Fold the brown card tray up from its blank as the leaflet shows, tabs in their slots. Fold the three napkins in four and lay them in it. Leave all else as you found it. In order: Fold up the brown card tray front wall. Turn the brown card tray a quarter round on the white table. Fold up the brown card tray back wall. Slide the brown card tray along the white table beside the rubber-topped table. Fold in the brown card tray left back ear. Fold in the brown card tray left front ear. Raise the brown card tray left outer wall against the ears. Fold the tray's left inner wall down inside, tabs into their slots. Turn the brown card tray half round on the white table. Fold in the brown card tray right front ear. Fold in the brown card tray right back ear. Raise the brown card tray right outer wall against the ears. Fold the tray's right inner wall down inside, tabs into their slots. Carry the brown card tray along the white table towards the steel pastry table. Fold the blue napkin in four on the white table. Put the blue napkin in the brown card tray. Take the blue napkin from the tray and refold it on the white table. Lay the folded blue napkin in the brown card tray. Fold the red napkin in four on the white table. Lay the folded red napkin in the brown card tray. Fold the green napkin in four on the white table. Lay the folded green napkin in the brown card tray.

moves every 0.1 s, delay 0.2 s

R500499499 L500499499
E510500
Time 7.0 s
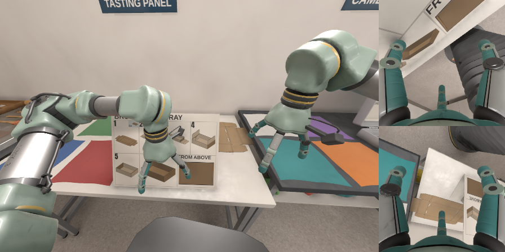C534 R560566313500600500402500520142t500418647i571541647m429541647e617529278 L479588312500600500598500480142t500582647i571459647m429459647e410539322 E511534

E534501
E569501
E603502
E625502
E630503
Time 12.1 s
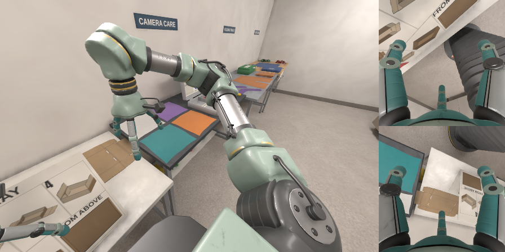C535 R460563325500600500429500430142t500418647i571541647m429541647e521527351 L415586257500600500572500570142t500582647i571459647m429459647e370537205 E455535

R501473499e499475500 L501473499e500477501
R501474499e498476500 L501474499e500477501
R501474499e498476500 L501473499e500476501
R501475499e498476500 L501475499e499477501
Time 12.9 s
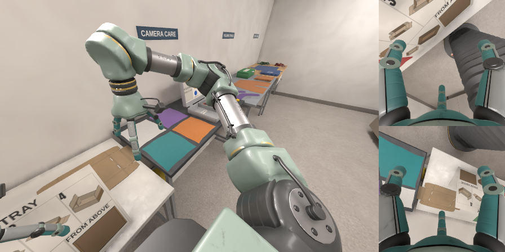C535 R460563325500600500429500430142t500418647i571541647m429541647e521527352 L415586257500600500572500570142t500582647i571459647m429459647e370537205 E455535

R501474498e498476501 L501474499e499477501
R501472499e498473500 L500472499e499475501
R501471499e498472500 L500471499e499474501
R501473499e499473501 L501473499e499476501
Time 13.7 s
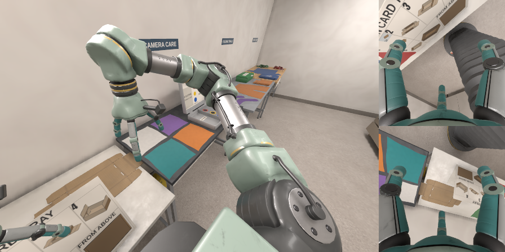C535 R460564325500600500429500430142t500418647i571541647m429541647e521528352 L415587257500600500571500570142t500582647i571459647m429459647e369538205 E455535

L501498499
hold
hold
hold
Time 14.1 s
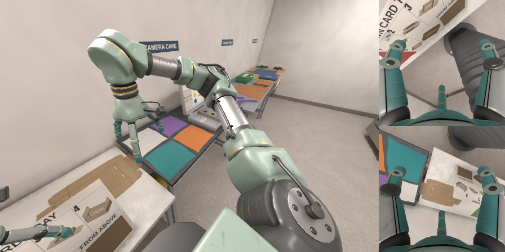C535 R460566325500600500429500430142t500418647i571541647m429541647e521529352 L415588257500600500572500570142t500582647i571459647m429459647e369539205 E455535

hold
E507502
E529508
E562516
E598526
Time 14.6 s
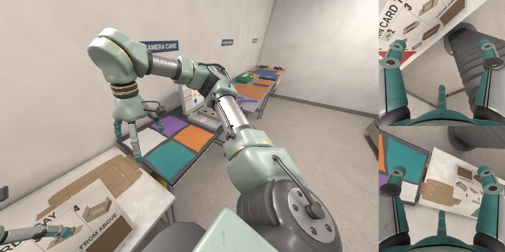C535 R461565325500600500428500430142t500418647i571541647m429541647e521529352 L415588257500600500572500570142t500582647i571459647m429459647e369539205 E455535

E628533
E645538
E647538
E633535
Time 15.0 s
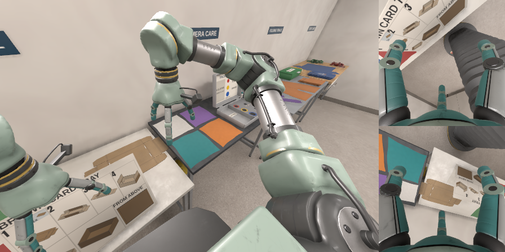C539 R486564332500600500414500449142t500418647i571541647m429541647e551527344 L425586277500600500586500551142t500582647i571459647m429459647e368537237 E469539

E605528
E567518
hold
hold
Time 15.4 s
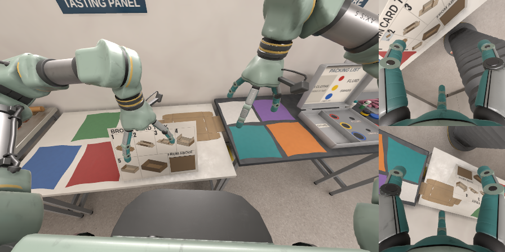C548 R551560322500600500400500510142t500418647i571541647m429541647e610523293 L469583312500600500600500490142t500582647i571459647m429459647e400533314 E505548

hold
hold
hold
hold
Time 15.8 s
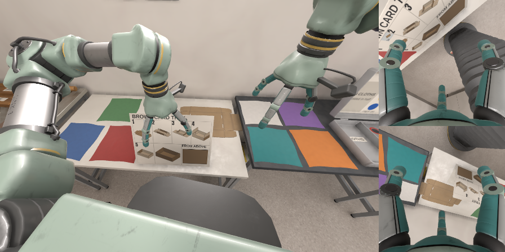C550 R562559315500600500402500522142t500418647i571541647m429541647e617522279 L480582316500600500598500478142t500582647i571459647m429459647e411533326 E512550

hold
B506497504
B516491511
B528484519
B538479526
B544476529
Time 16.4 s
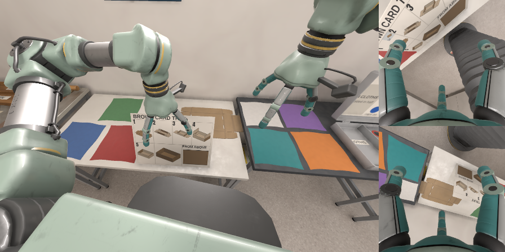C549 R562559316500600500402500522142t500418647i571541647m429541647e619523280 L480582317501600500598499478142t500582647i571459647m429459647e413533328 E512550

B546476530
B541478527
B533482522
B521488514
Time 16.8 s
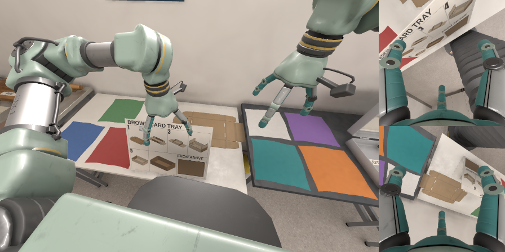C550 R562560316500600499402500522142t500418647i571541647m429541647e615522276 L480582317500600499598500478142t500582647i571459647m429459647e410533325 E512550

hold
hold
R496497496
hold
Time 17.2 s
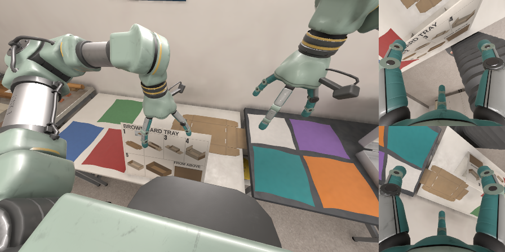C550 R561559314500600500402500522142t500418647i571541647m429541647e616522278 L479582314500600500598500478142t500582647i571459647m429459647e409532324 E512550

hold
hold
hold
hold
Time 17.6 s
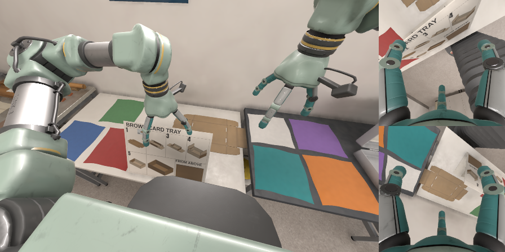C550 R562559316500600500402500522142t500418647i571541647m429541647e618522280 L480582316500600500598500478142t500582647i571459647m429459647e412533327 E512550

hold
hold
hold
hold
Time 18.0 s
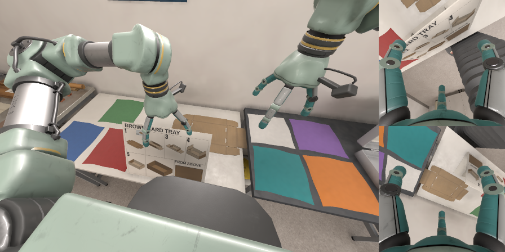C550 R561559315500600500402500522142t500418647i571541647m429541647e617522279 L480582316500600500598500478142t500582647i571459647m429459647e411532326 E512550

hold
hold
hold
hold
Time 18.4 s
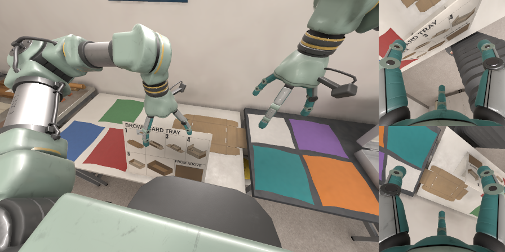C550 R562559316500600500402500522142t500418647i571541647m429541647e617522280 L480582316500600500598500478142t500582647i571459647m429459647e411533326 E512550

hold
hold
hold
hold
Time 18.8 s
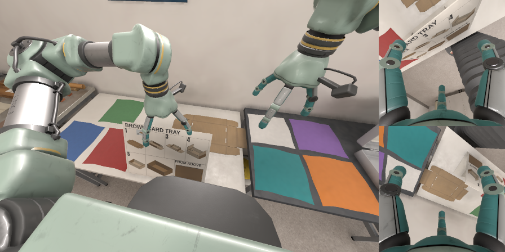C550 R561559315500600500402500522142t500418647i571541647m429541647e617522280 L480582316500600500598500478142t500582647i571459647m429459647e411533326 E512550

hold
R499507500501498500500t500502500i499499500m501499500 L503499507501495500500t500498500i498501500m502501500
R498516502501497500500t500510500i492495500m508495500 L506500514502490499500t500490500i491505500m509505500
R498523504501495500500t500512500i490494500m510494500 L509500522502486499500t500488500i490506500m510506500
R498526505501495499500t500510500i491495500m509495500 L510501524502485498500t500489500i490506500m510506500
R498526506501495499500t500507499i491495499m509495499 L510500525502485498500t500493500i491505500m509505500
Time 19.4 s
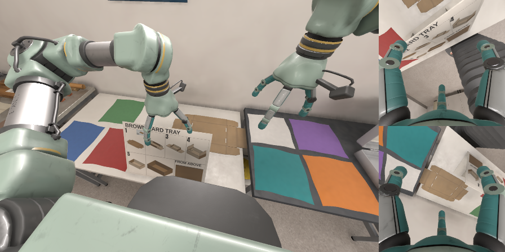C550 R561561316500600501402500520141t500422647i568539647m432539647e618524280 L481582318500600501598500482140t500578647i568461647m432461647e412532326 E512550

R498526505502495499500t500506500i491495500m509495500 L510500524503484498500t500494500i497502500m504502500
R497525505502495500500t500505500i491495500m509495500 L510500524503484498500t500495500i497502500m504502500
R498525504502494500500t500506500i490494500m510494500 L510500524503484499500t500499501i491505501m509505501
R498525505501495500500t500507500i490494500m510494500 L510500524503485499500t500503500i498501500m501501500
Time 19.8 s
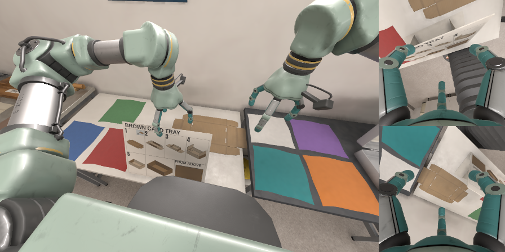C550 R561570318501600501401501515113t500434647i555532647m445532647e618529282 L484582326502600503600498500114t500566647i556467647m444467647e414533327 E512550

R498525505501494500500t500508500i490494500m510494500 L510500524503485499500t500498500i495503500m505503500
R498526505501495500500t500508500i490494498m510494498 L510500524503485498500t500483500i482511499m518511499
R497526506502495499500t500508500i490494494m510494494 L510500524503485498500t500496500i498501500m502501500
R498526505502495499500t500508500i490494490m510494490 L510500524503485498500t500503499i507496499m493496499
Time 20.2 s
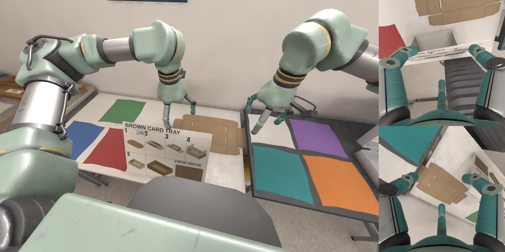C550 R560578320501600503400501509093t500441647i545526647m455526647e618535283 L487583334502600506599497515108t500566647i552470647m448470647e417533328 E512550

R497525505502495499500t500508500i489494488m511494488 L510500524503485498500
R498525505502494500500t500512494i490495491m510495491 L510500524503484498500
R498525505501495500500t500512490i490495495m510495495 L511500523503484498500
R498525505501495500500t500512488i493496498 L511501523503484499500i501499500
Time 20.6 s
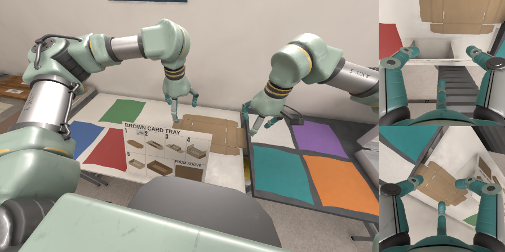C550 R560588322501600505400501502062t500452647i530517637m470517637e618540284 L491583343503599509594494534104t500562647i552470647m449470647e420533329 E512550

R498525505501495499500t500512491m505497500 L511503522502485499500
R497526505502495499500t500509495i498498500 L512505521502485498500
R497526504502495499500t500507498 L512507520502485497500
R497526504501496500500t500505500 L512509519502485496500
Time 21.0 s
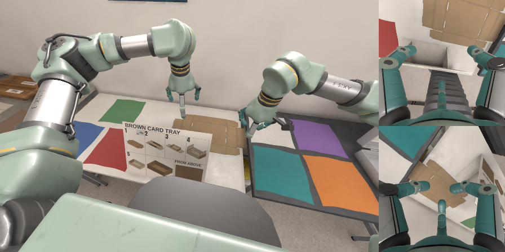C550 R559596325501600506400501497038t500468634i521512632m479512632e618545285 L495584351503599513586491550109t500563647i554469646m446469646e425533331 E512550

R497526504501496500500t500494502i498499499m502498498 L512510518502485496500
R497526504501497500500t500503498i490495495m510494494 L513511517502485496500
R497527503501496499500t500503499i500501500m499500500 L514512517503486497500
R497526503501496499500m497502502 L514512517502486497500
